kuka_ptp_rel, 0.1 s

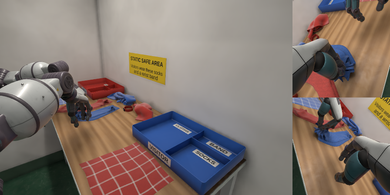R joints 26 48 -42 121 43 -62 11, 513 -136 90, 0 0 -100, 75 66 0, 44, tips 21 26 153, 30 90 155, 6 90 154. L joints 29 34 -42 113 36 -80 12, 532 87 59, -16 12 -98, -79 59 20, 0, tips 20 -50 153, 29 -60 154, 6 -63 154. Torso joints 569. Base. Camera 382 -884 477, 54 76 -36, 82 -57 1

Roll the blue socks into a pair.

R: GRIP(44.2)
L: PTP_REL {A1 1.75, A2 -1.25, A3 -0.72, A4 -1.66, A5 0.57, A6 -2.59, A7 -0.01}
